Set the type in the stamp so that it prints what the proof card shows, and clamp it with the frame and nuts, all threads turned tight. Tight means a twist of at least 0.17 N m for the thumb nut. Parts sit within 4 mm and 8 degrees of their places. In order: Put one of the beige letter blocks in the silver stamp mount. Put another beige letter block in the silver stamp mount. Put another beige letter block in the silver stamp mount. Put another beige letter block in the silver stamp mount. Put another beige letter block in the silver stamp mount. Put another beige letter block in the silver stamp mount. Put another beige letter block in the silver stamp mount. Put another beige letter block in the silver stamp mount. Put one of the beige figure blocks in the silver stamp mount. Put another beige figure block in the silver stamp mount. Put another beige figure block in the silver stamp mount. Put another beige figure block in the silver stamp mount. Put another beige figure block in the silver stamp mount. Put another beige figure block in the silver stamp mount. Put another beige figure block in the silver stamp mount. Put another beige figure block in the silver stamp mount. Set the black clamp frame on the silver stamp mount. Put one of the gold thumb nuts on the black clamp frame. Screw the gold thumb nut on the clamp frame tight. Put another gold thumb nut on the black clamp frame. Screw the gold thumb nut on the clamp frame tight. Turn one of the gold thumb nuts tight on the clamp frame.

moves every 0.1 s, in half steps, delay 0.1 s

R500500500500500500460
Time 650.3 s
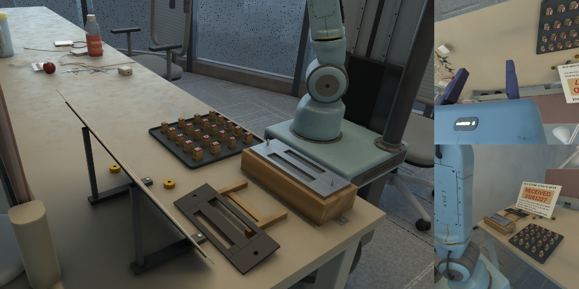C529 R475548526499600500560501420072e555489510

R501506490500506500460
R503514473500512500460
R506524449500522500462
R508536429500534500500
R512544413501542499500
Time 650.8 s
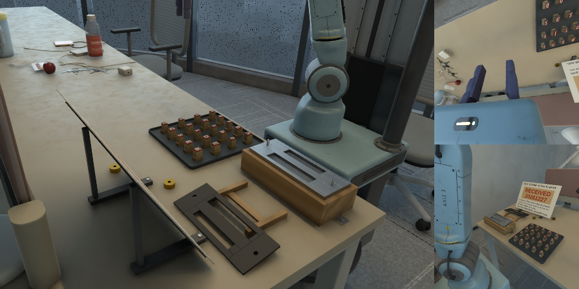C529 R476553516499600500546500411026e556488507

R512546407501546499500
R511548405500548500500
R511548405500546500500
R513548403500546500500
R513548403500548500500
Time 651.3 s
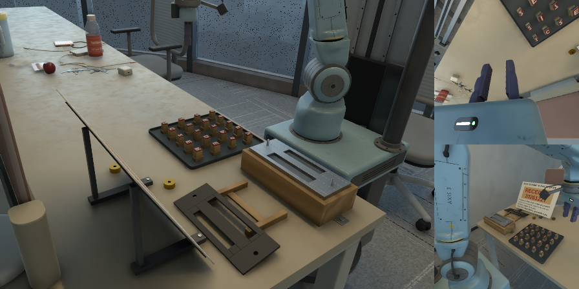C529 R480566490500600500504500400026e555489502

R513548403500548500500
R511548405500548500500
R511548405500548500500
R513548406500546500500
R513550403500546500500
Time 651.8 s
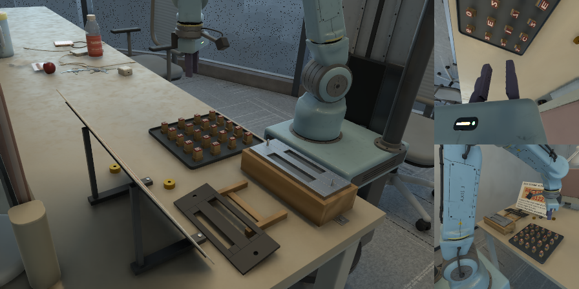C529 R483580464500600501460501408026e549491493

R511550405500548500500
R510548409500552500500
R511546417500556500500
R508544435499546501500
R506544449499528501500
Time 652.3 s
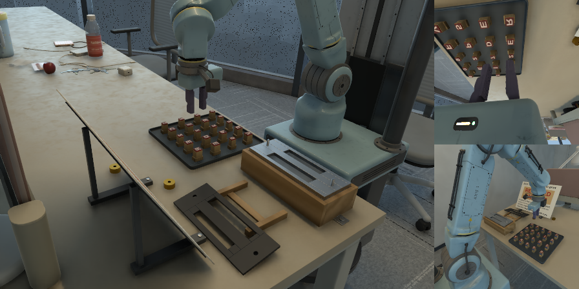C529 R486593440500600500423500436026e542497479

R504548460500512500500e472522471
R503556470
R502554483
R502544491
R500526497
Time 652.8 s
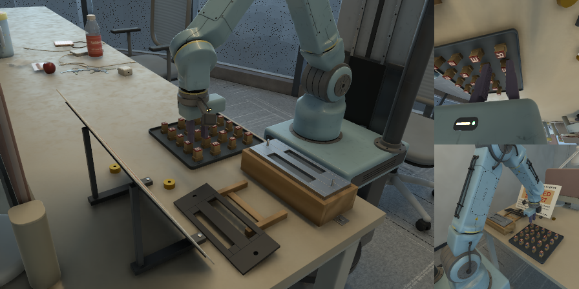C529 R487607433500600500420501440026e535502472

R500510500
hold
hold
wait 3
R504510498500502500500
R506520497
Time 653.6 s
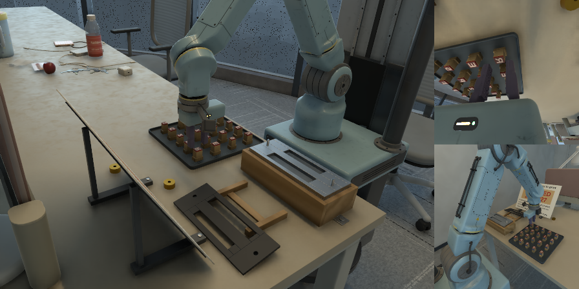C529 R487608433500600500420500440026e534503471

R506524497
R503524500
R501520501
R501514501
hold
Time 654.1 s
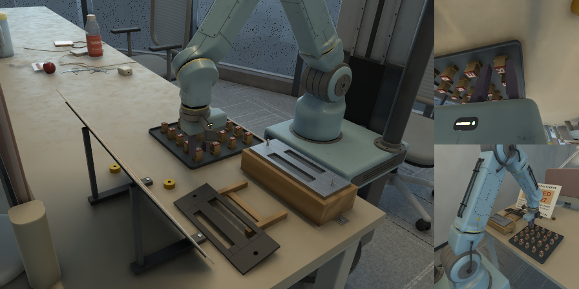C529 R488614433500600500419500441026e532505469

R500502500
hold
hold
R500500500499500501483
hold
hold
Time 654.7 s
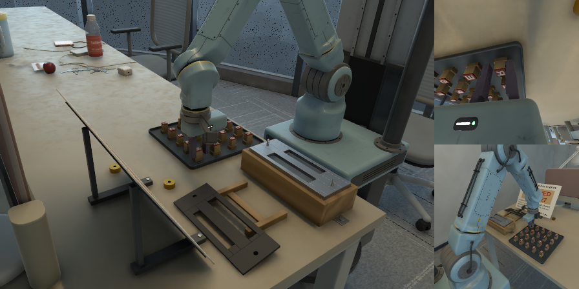C529 R488615433500600500419500441018e532505469

hold
hold
hold
R500490500
R500472500
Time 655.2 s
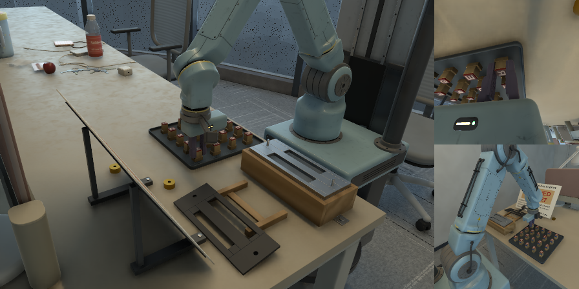C529 R488614433500600500419500441017e532505469

R500446500
R501420499
R518410492
R543418483
R570440472
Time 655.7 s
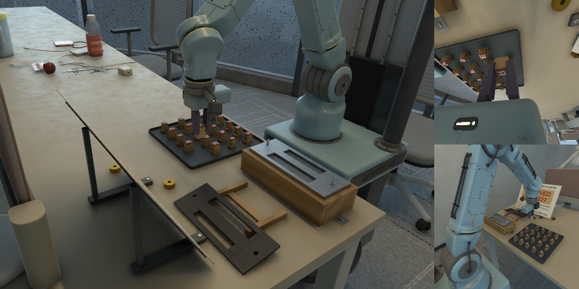C529 R493594431500600500419499441017e544497475

R589470462
R600494459501500499500
R603500459
R597500462
R590500464
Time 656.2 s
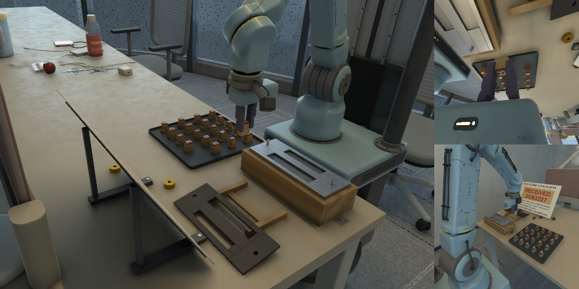C529 R519590421500600500419500441017e557492475

R572506471
R549518482
R525530493
R508532500
R500524503
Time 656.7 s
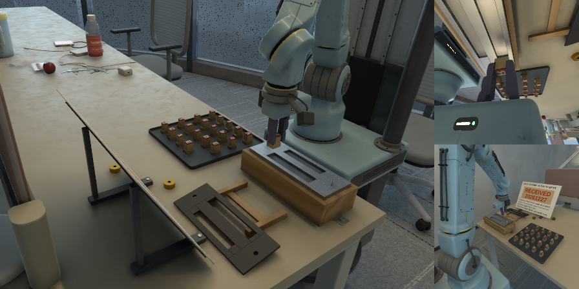C529 R531596417500600500419500441017e560493472

R499512501
hold
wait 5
R501508501
R503514503
R503514503
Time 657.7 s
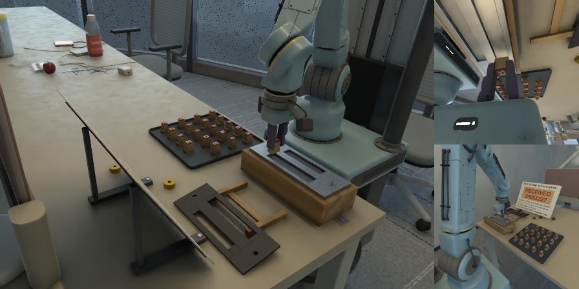C529 R531598417500600500419500441017e559493471

R501510501
R499508501
R499510501
R499510501
R499508501
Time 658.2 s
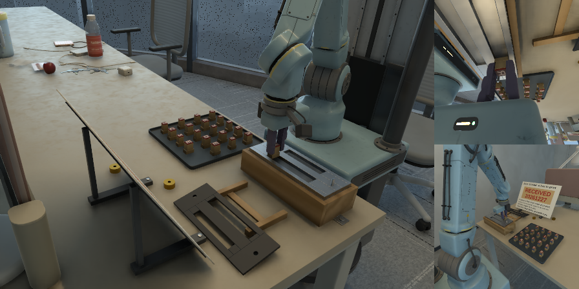C529 R531601418500600500419500441017e558494470

R499506501
R499504501
hold
hold
R499502501500500500510
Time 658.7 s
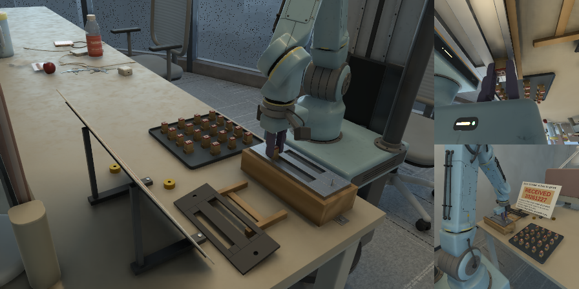C529 R531602418500600500419500441017e558494469

hold
hold
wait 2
R499500499
R497490497
R499472499
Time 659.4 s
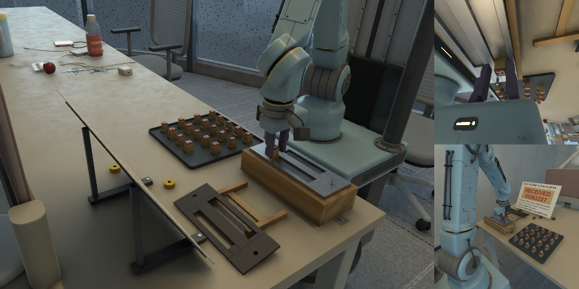C529 R531602418500600500419500441027e558494469

R488456508
R467446521
R444456541
R425480556
R414498562e467502524
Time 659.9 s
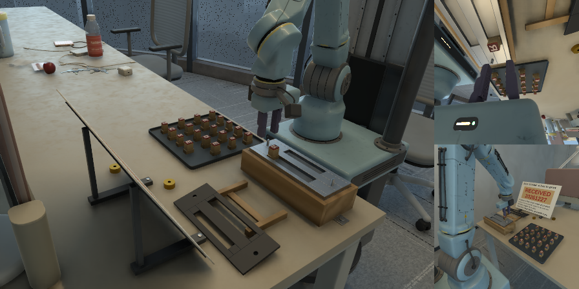C529 R522591424500600500419500441027e558491478

R412506563
R425516556
R438532544
R456546530
R474556520
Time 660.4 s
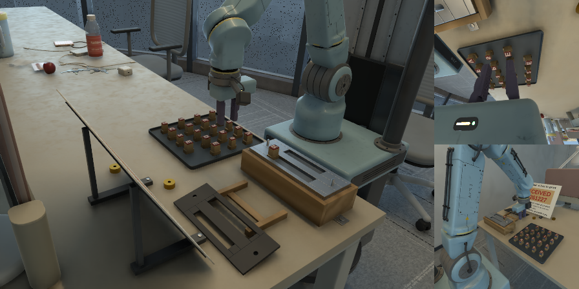C529 R501596438500600500419500441027e547494479

R488554510
R495546506
R499530501
R501512499500498500500
R501502499
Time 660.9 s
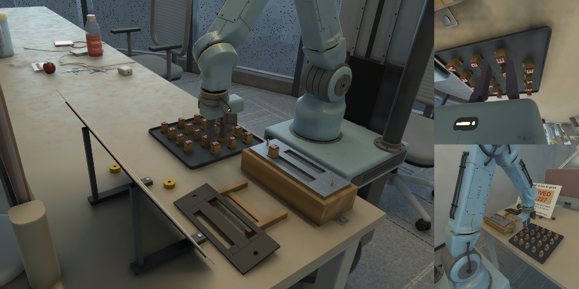C529 R498608440500600500419500441027e541498476

hold
hold
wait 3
R501510501
R500522503500502500500
R500526503
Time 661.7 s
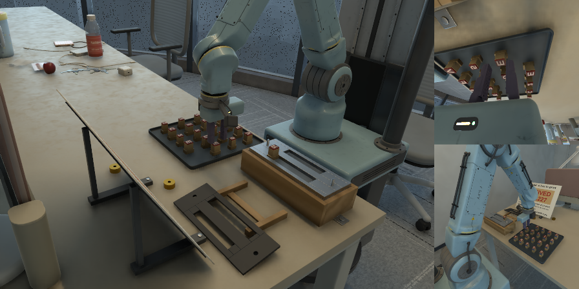C529 R499610440500600500420500441027e540499475

R501524501
R503518500
R501514501
R501508501
hold
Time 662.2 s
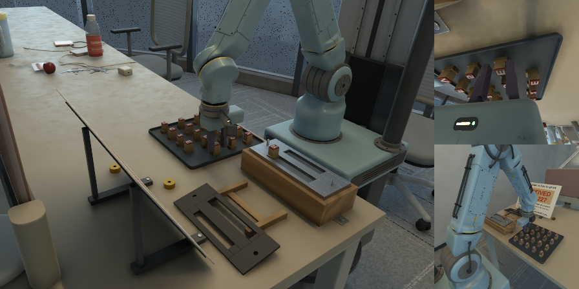C529 R499615441500600500419500441027e538500473

hold
R500500500500500500482
hold
hold
hold
hold
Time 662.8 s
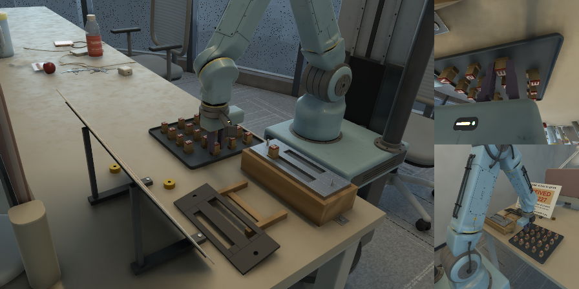C529 R499615441500600500419500441017e538500473

hold
R500496500
R500484500
R500466500
R500440500
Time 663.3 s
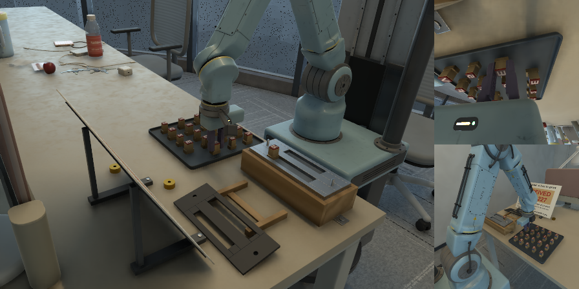C529 R499612441500600500419500441017e540499474

R503422497
R515414487
R533422473
R555448455
R570476442
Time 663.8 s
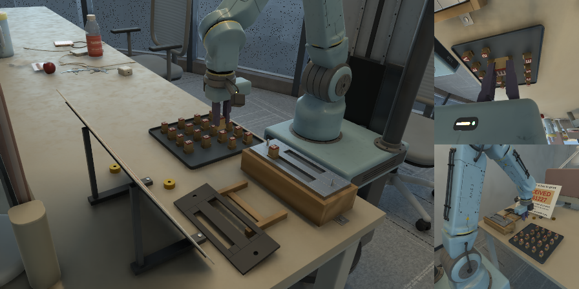C529 R504592437500600500419500441017e553492480

R577492437
R578498439
R578500439
R574502440
R560506452
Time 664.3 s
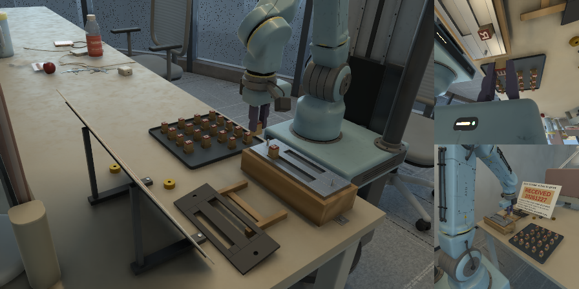C529 R525590420500600500419500441017e560492475

R542512466
R525524482
R511534494
R501534501
R500530503
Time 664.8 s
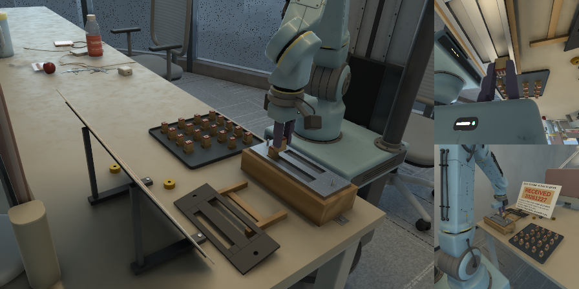C529 R534597414500600500419500441017e560494470

R499516501
R499504501
hold
hold
hold
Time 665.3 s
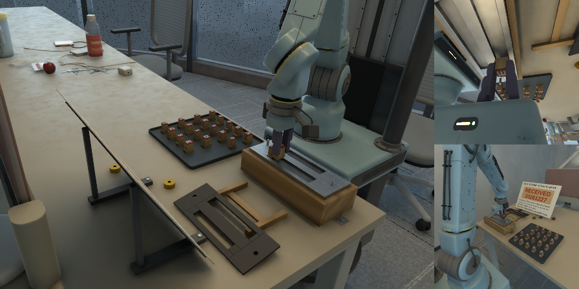C529 R534599414500600500419500441017e559494469

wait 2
R500504500
R500506500
R500508500
R500510500e490502499
R499510501
R499508504
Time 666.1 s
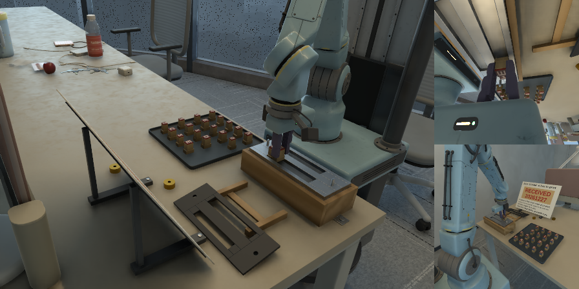C529 R533601414500600500419500441017e557495468

R500504503
R499504501
hold
hold
R500502500500500500510
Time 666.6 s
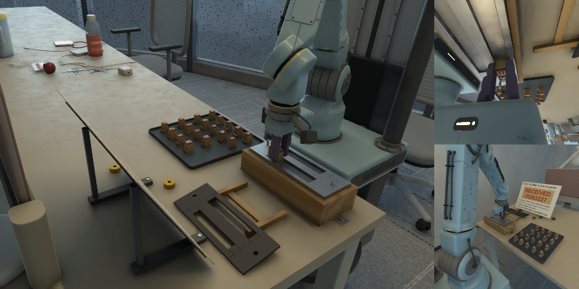C529 R533602415501600500419500441017e557495468

hold
hold
hold
R500500500
R499500499
R497498497
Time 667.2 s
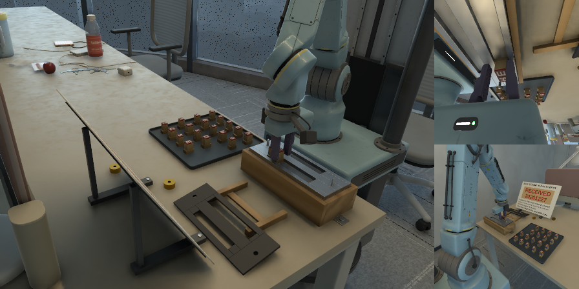C529 R533603415501600500419500441027e557495468

R497484500
R496466502
R484450512
R466446523
R442464539
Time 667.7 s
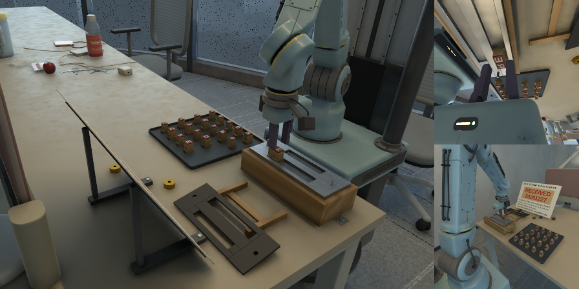C529 R529593417501600499419500441027e559492474

R426490551
R418500557
R416500559
R416500556
R416502556
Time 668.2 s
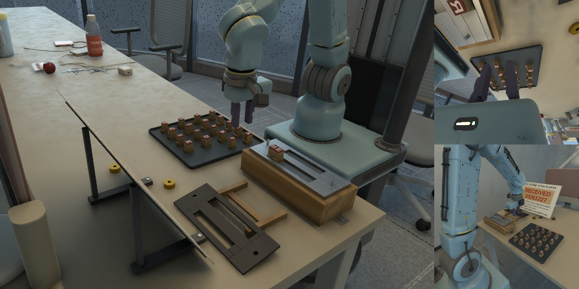C529 R507591432501600500419500441027e553493479

R418500557
R418500557
R416500559
R419502556
R423508554
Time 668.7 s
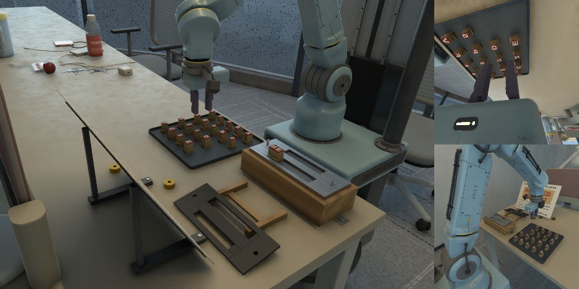C529 R484591447501600500419500441027e542496482

R431516548
R446528538
R462540527
R474550517
R485554511499500501500e465520500
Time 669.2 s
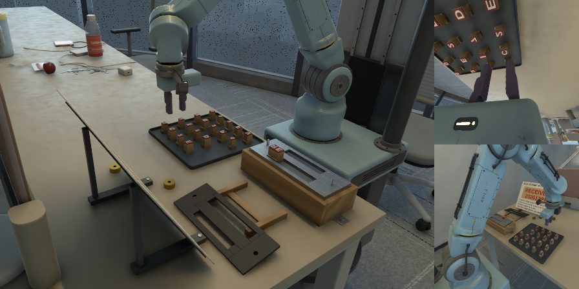C529 R470600457501600500419500441027e531501482

R493548505e472516501
R499536501
R501518499
hold
hold
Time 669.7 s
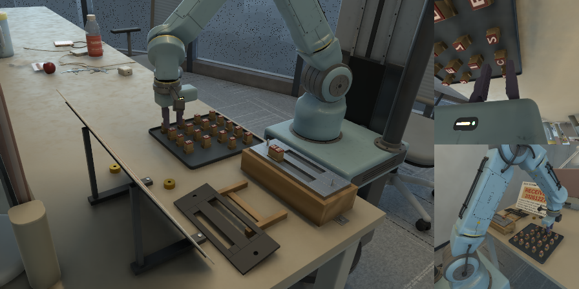C529 R470608458500600500419500441027e526504482

hold
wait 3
R500510500
R500520500
R500526500
R501522501
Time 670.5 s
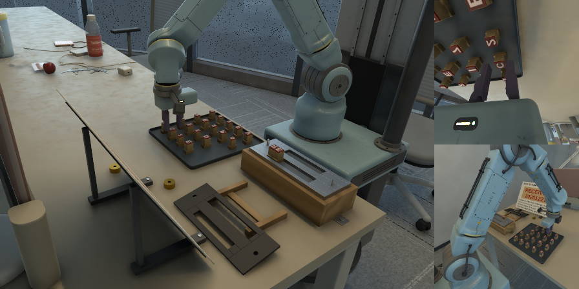C529 R470612458500600500419500441027e524505481

R501518501
R501514501
R501508501
hold
hold
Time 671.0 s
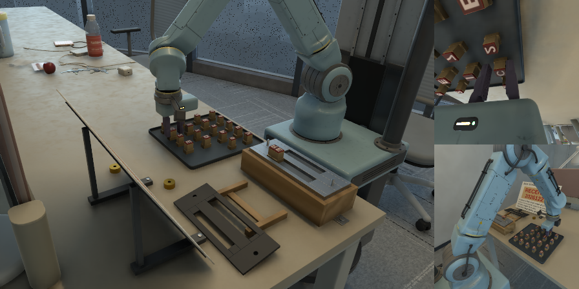C529 R470615458500600500419500441027e523507481

hold
R500500500500500500482
hold
hold
hold
R500496500
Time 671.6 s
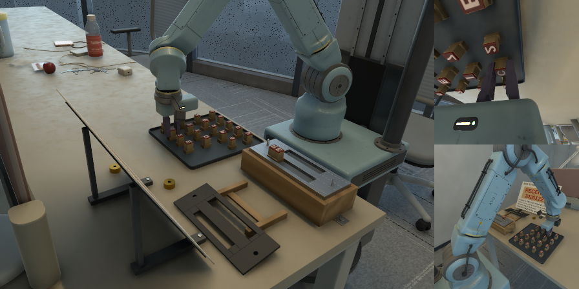C529 R470615458500600500419500441017e523507481

R500482500
R500464500
R499438499
R504418496
R522414485
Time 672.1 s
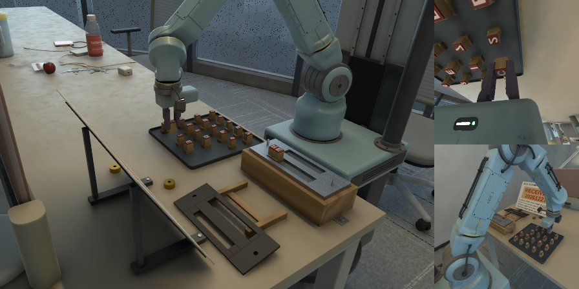C529 R470604458500600499419500441017e530501483

R541424470
R562452453
R575482444
R582496440
R584498438
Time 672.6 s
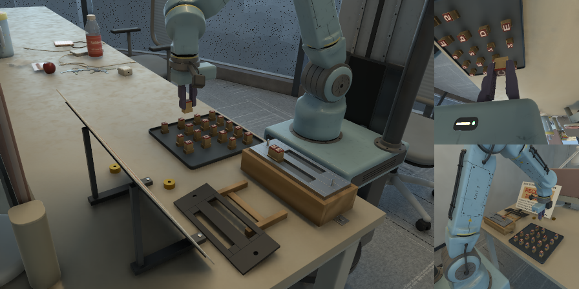C529 R485591447500600499419499441017e545494482

R582498440
R584500438501500499500
R582500440
R584502438
R585500440
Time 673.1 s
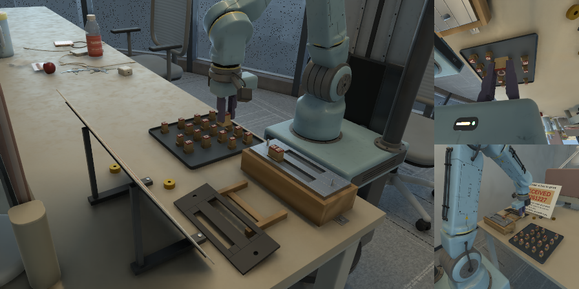C529 R509591430500600500419500441017e555492478

R584498438
R582500440
R575502444500500500500e515502484
R565504453
R547510467
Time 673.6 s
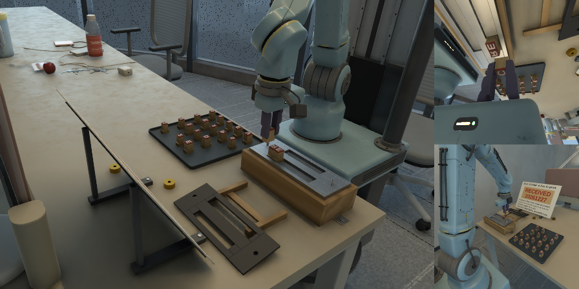C529 R531591414500600500419500441017e560492473

R528524482
R511534494
R503536500
R500530503
R497516503
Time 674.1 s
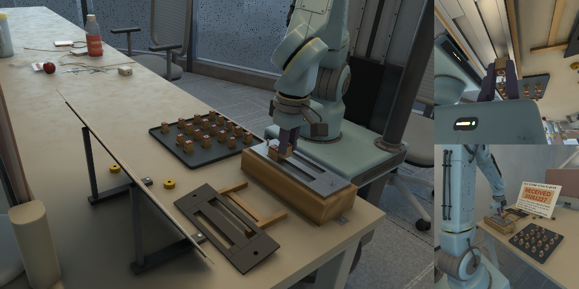C529 R536598411500600500419500441017e559495468

R499506501
hold
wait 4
R499502501
R499504501
R499508501
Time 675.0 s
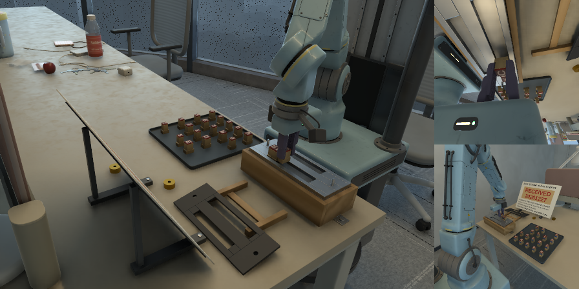C529 R536600411500600500419500441017e559495467

R500510500
R499510501
R497508503
hold
R500504500
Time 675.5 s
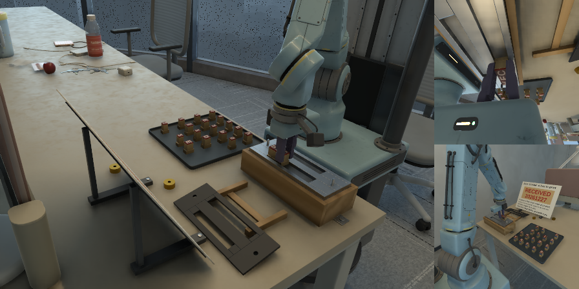C529 R535602412500600500419500441017e558495467

hold
hold
R500502500500500500510
hold
R500500500
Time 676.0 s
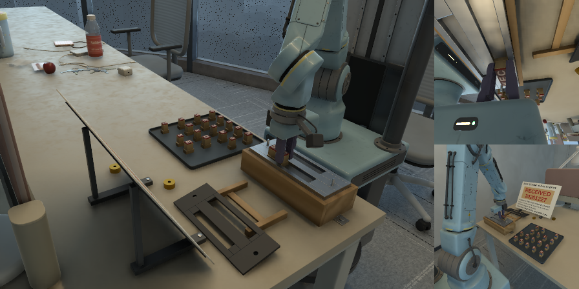C529 R535603412500600500419500441025e558496466

hold
hold
hold
R499496499
R497482497
R494464500
